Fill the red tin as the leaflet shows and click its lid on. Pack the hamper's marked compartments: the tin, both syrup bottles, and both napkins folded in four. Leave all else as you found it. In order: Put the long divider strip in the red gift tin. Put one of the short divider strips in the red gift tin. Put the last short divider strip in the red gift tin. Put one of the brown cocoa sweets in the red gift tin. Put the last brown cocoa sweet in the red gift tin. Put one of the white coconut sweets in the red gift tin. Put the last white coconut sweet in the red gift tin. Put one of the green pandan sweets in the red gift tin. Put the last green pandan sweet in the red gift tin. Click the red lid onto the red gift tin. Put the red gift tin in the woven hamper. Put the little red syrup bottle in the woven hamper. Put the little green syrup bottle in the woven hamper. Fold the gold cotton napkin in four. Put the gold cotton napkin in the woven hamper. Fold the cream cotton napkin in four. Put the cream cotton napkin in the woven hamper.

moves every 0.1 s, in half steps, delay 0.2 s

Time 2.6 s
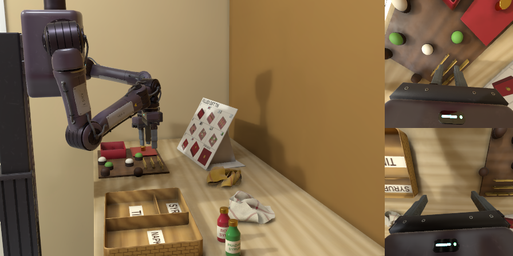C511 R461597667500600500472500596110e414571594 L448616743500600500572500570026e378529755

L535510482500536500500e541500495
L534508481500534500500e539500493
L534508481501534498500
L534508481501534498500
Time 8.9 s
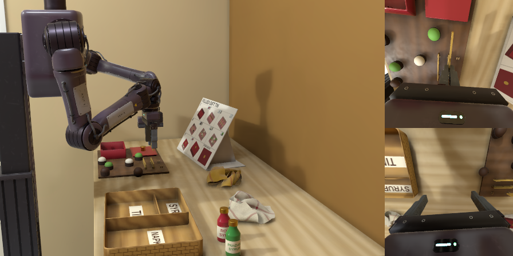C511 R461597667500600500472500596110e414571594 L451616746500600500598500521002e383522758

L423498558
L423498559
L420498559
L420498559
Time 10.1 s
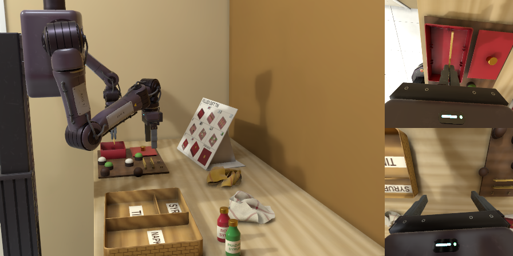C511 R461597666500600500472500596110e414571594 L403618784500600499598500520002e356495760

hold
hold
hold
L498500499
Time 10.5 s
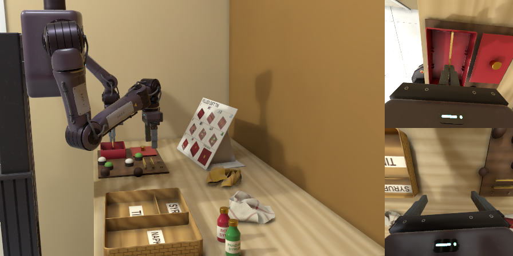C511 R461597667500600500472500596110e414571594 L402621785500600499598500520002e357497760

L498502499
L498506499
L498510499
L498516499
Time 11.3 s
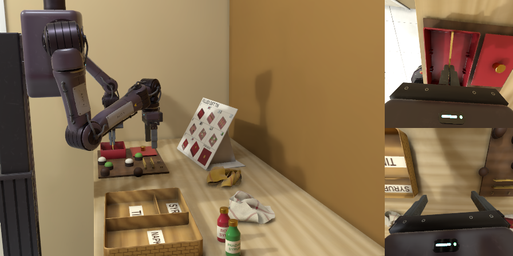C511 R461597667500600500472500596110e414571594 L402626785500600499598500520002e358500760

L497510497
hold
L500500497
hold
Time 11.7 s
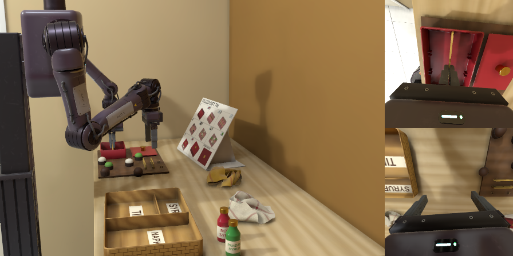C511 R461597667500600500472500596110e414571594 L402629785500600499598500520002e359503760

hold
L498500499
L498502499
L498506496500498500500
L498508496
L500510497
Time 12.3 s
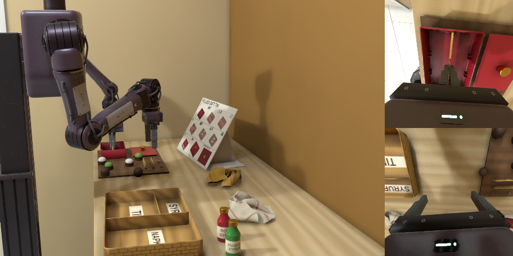C511 R461597666500600500472500596110e414571594 L402630785500600499598500520002e360503760

L498510499
L498510499
L500510497
L500510497
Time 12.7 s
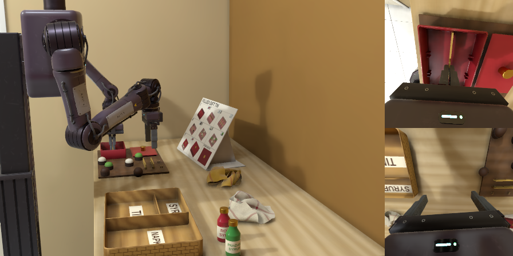C511 R461597667500600500472500596110e414571594 L402632785500600499598500521002e360505760

L498508499
L498504499
hold
hold
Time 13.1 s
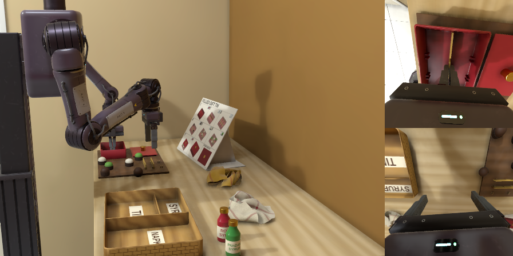C511 R461597666500600500472500596110e414571594 L402635785500600500598500521002e361507760

L498500496500500500522
L498498496
hold
hold
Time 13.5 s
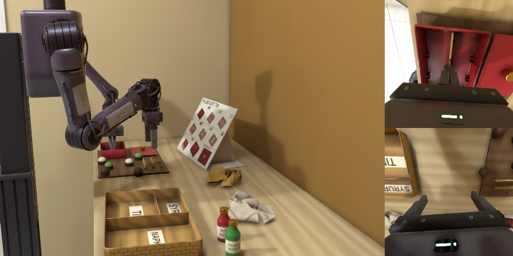C511 R461597667500600500472500596110e414571594 L402635785500600500598500521002e361507760

hold
hold
hold
L498484499
L498468499
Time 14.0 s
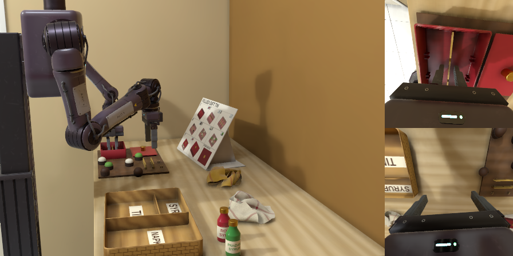C511 R461597666500600500472500596110e414571594 L402635785500600499598500521024e361507760

L498450499
L501438496
L514438483
L530450467
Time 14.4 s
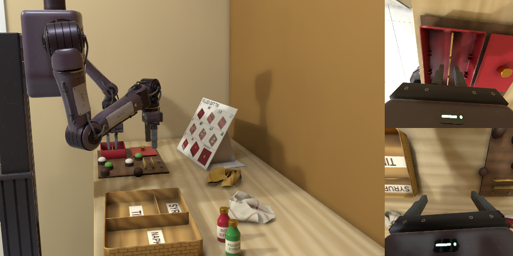C511 R461597667500600500472500596110e414571594 L402629785500600500598500521024e359502760

L548472449
L559490435
L564498428
L566498430
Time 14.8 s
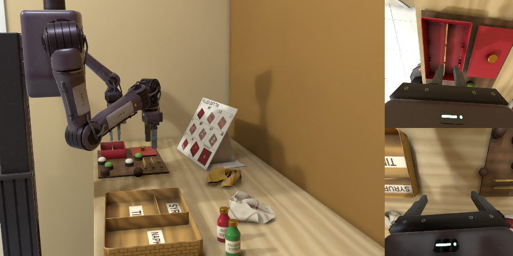C511 R461597666500600500472500596110e414571594 L408619779500600500598500521024e357497760

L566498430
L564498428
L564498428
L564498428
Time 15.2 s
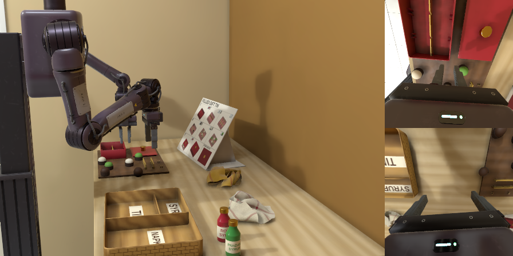C511 R461597667500600500472500596110e414571594 L425619762500600500598500521024e364508761

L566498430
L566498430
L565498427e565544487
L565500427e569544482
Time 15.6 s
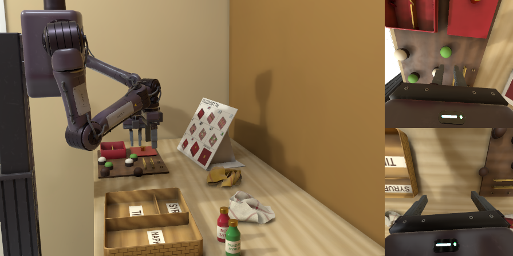C511 R461597667500600500472500596110e414571594 L437619748500600499598500521024e372517760

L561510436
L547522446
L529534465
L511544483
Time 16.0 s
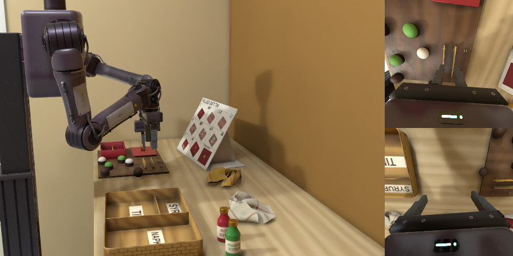C511 R461597666500600500472500596110e414571594 L452620734500600499598500521024e386527756

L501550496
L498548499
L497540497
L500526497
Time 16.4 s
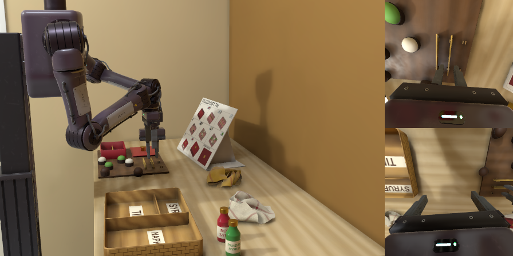C511 R461597667500600500472500596110e414571594 L456629729500600499598500521024e391533752

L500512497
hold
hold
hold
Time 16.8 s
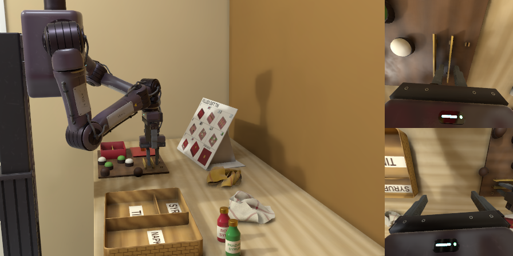C511 R461597666500600500472500596110e414571594 L456636729500600499598500521024e392536750

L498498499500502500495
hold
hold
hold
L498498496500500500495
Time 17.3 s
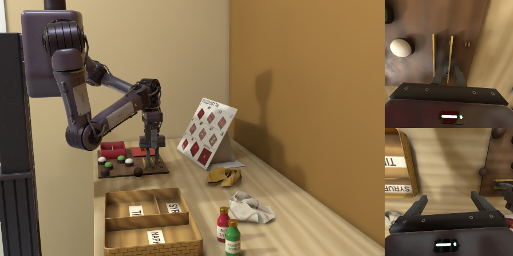C511 R461597667500600500472500596110e414571594 L456636729500600499598500520024e392535750

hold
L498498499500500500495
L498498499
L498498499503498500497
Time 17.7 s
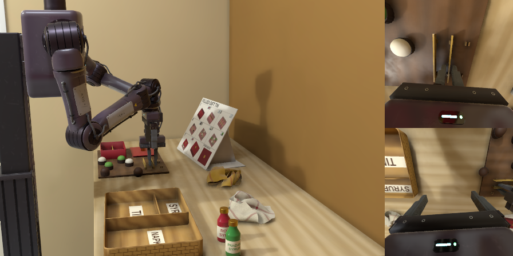C511 R461597667500600500472500596110e414571594 L456636729500600499598500520014e392535750

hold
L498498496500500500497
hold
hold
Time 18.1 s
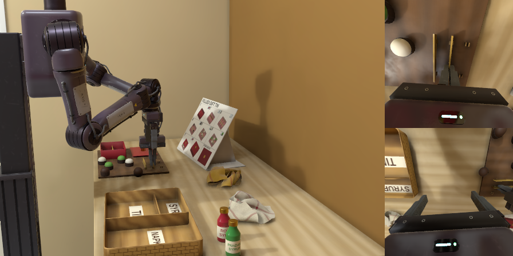C511 R461597667500600500472500596110e414571594 L456636729500600500598500521003e392536750

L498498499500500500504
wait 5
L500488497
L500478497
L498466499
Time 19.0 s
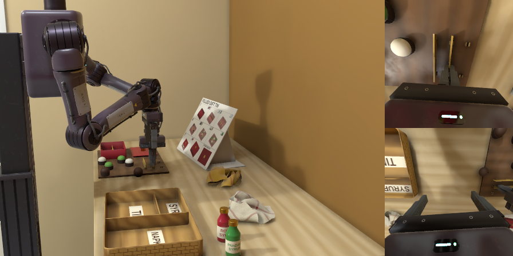C511 R461597667500600500472500596110e414571594 L456636729500600500598500521002e392535750

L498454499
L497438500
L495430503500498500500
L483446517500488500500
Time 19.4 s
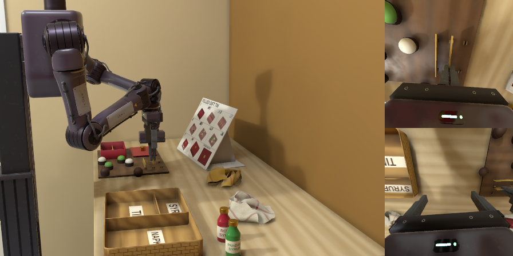C511 R461597667500600500472500596110e414571594 L456629729500600500598500521002e391533752

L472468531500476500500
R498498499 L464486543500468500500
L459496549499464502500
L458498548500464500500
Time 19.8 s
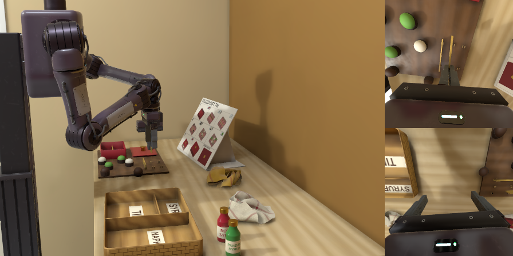C511 R461597666500600500472500596110e414571594 L452617734501600500594499533002e384526756

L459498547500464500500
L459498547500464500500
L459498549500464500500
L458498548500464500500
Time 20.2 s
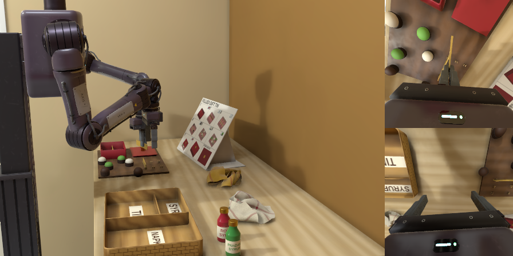C511 R461597667500600500472500596110e414571594 L444617744500600500584500554002e377522758

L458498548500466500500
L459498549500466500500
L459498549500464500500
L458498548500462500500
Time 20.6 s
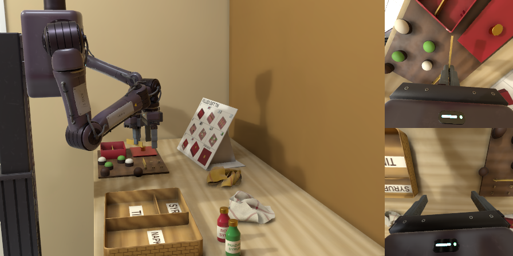C511 R461597667500600500472500596110e414571594 L435617755500600500566500575002e369515760

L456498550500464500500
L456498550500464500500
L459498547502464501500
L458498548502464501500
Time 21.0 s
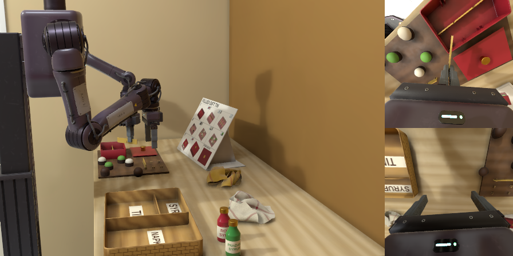C511 R461597667500600500472500596110e414571594 L425617768500600499540500592002e363506761

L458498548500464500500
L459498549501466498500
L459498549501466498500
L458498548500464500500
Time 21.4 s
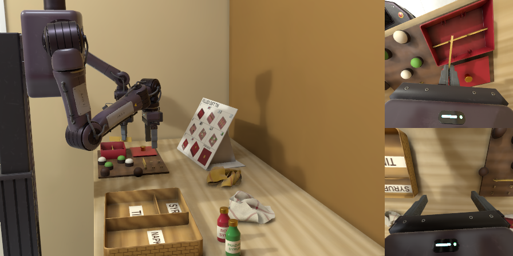C511 R461597667500600500472500596110e414571594 L417617778500600500516500599002e361503760

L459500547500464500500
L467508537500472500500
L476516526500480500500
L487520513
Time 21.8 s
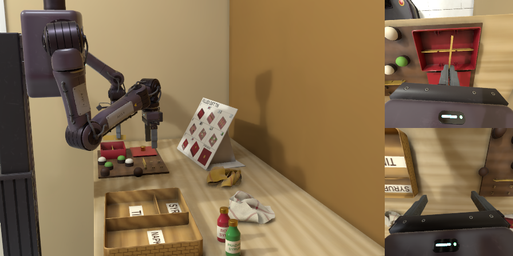C511 R461597667500600500472500596110e414571594 L407618790500600500486500599002e359500760

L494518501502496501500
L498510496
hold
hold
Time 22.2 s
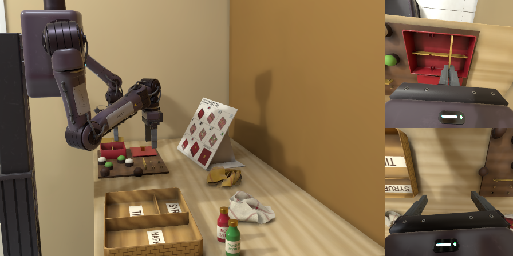C511 R461597667500600500472500596110e414571594 L405622793500600500479500598002e360503760

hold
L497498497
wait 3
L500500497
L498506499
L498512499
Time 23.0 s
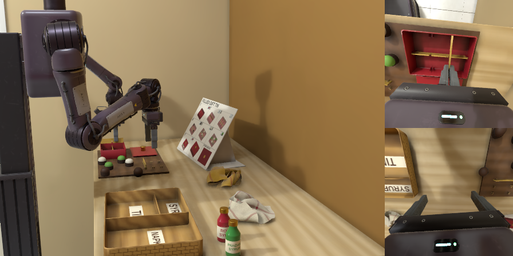C511 R461597667500600500472500596110e414571594 L405622793500600500479500598002e360503760

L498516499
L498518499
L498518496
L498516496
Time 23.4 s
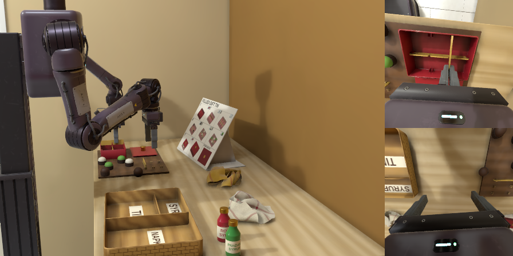C511 R461597667500600500472500596110e414571594 L405625793500600500479500598002e361505760

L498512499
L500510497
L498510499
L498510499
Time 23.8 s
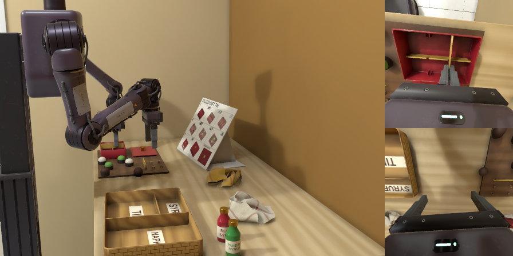C511 R461597667500600500472500596110e414571594 L405630793500600500479500598002e362509760

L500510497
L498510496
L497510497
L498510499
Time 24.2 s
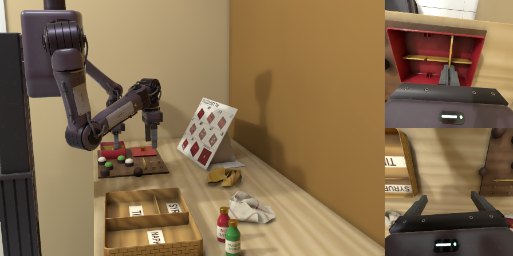C511 R461597667500600500472500596110e414571594 L405632793500600500479500598002e362511760

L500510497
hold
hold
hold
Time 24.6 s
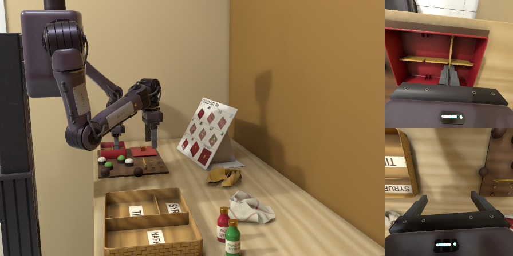C511 R461597666500600500472500596110e414571594 L405635793500600500479500598002e363513760

hold
hold
L500500497500500500522
L500498497
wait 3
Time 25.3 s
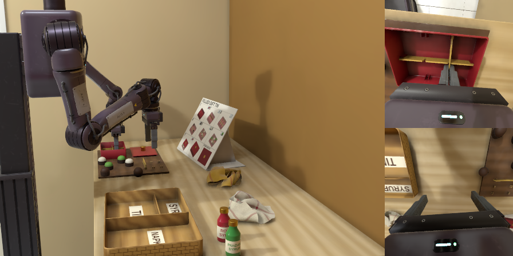C511 R461597667500600500472500596110e414571594 L405635793500600500479500598008e363512760

hold
hold
hold
L497484497
L497466497
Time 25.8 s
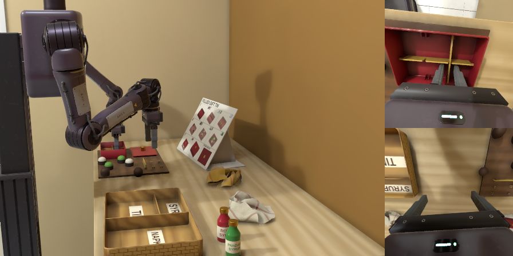C511 R461597667500600500472500596110e414571594 L405635793500600500479500598024e363513760

L498446499
L499434494500502500500
L507440482500510500500
L517456470500520500500
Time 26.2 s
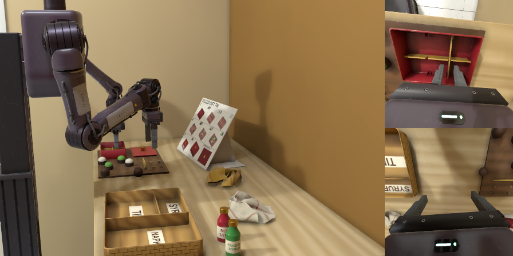C511 R461597667500600500472500596110e414571594 L405626793500600500479500598024e360504760

L526476456500528500500
L532490449500534500500
L532498446500536500500
L532498446500536500500
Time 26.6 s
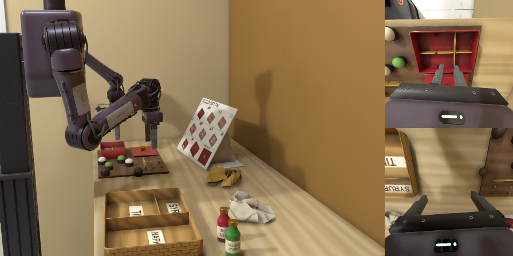C511 R461597667500600500472500596110e414571594 L410619786500600500496500600024e359500760

L533498444500536500500
L533498444500536500500
L532498446500536500500
L530498445500536500500
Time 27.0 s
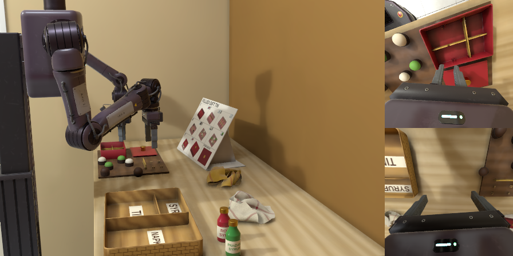C511 R461597667500600500472500596110e414571594 L416619776500600500520500598024e360502760

L532498446500534500500
L532498446500536500500
L532498446500536500500e521526499
L532498446500534500500e524526499
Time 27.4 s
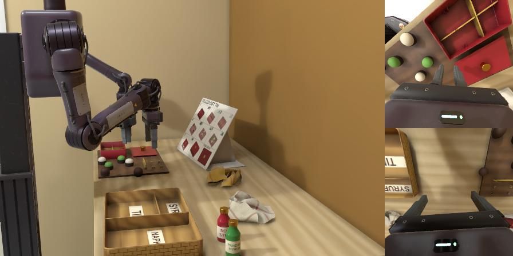C511 R461597667500600500472500596110e414571594 L425619763500600500549500587024e363509760

L532498446500536500500e525530498
L533498444500536500500e525530498
L533498444500536500500
L532498446500534500500
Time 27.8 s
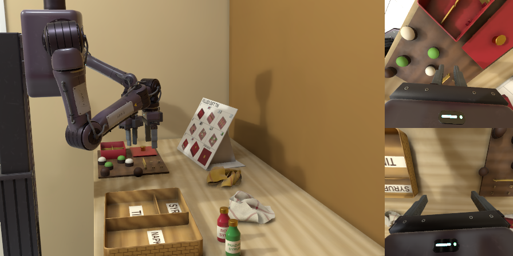C511 R461597667500600500472500596110e414571594 L432619751500600500571500570024e368514760

L532498446500534500500
L532498446500536500500
L532498446500536500500
L530502447500534500500
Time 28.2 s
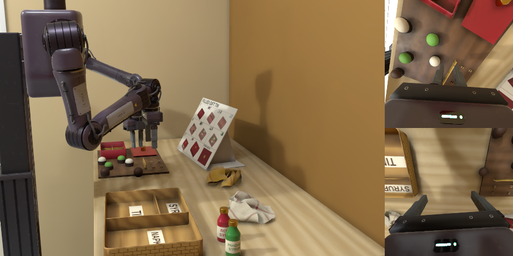C511 R461597667500600500472500596110e414571594 L438619741500600500585500552024e373519759

L525510454500532500500
L521520463500528500500
L512532476501516498500
L506544484
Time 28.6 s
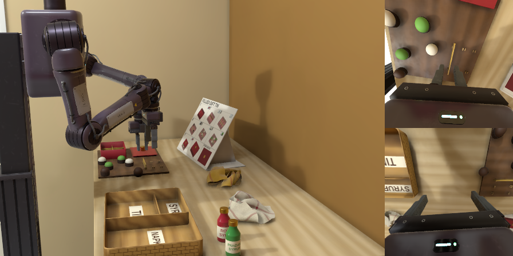C511 R461597667500600500472500596110e414571594 L445620730500600500596500528024e381526756

L501550493
L500550497
L498540499500500500500
L500528497
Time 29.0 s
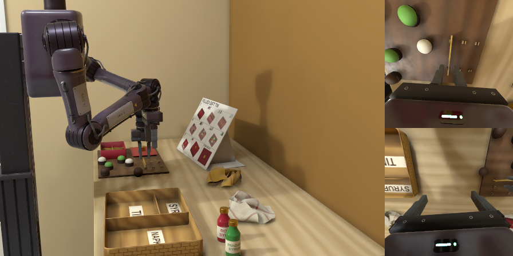C511 R461597667500600500472500596110e414571594 L447630727500600500598500521024e385533753

L500512497
L498502499
hold
hold
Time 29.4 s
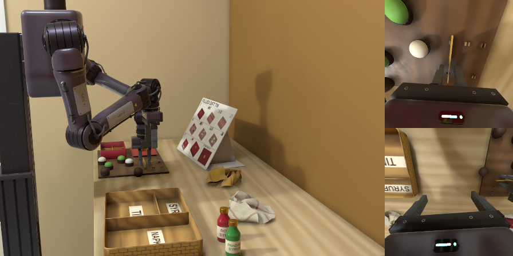C511 R461597667500600500472500596110e414571594 L447636727500600500598500520024e385534752

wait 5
L497498497500500500495
hold
L500498497
L500498497500500500495
hold
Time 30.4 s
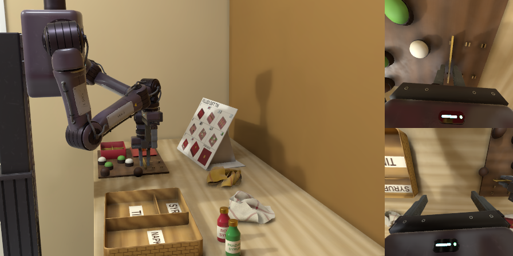C511 R461597667500600500472500596110e414571594 L447636727500600500598500520019e385534752

L498498499500500500495
hold
L498498499501500498497
hold
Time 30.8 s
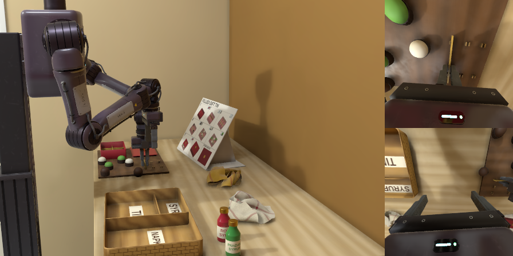C511 R461597667500600500472500596110e414571594 L447636727500600500598500520009e385534752

L500498497500500500497
L500498497
hold
L498498499500500500504
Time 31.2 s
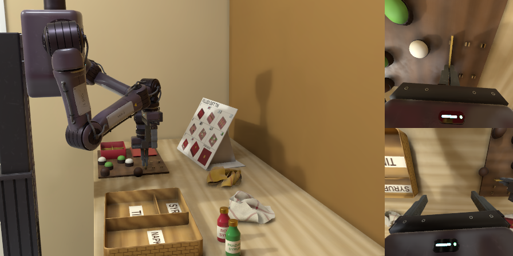C511 R461597667500600500472500596110e414571594 L447636727500600500598500520002e385534752

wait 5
L497490497
L498478496
L500466497
L498454499
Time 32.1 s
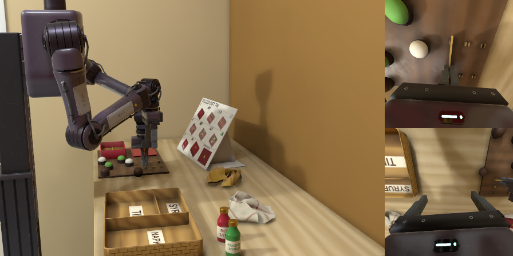C511 R461597667500600500472500596110e414571594 L447635727500600500598500520002e385534752

L498438499
L495430503500498500500
L487446513500488500500
L478468526500476500500
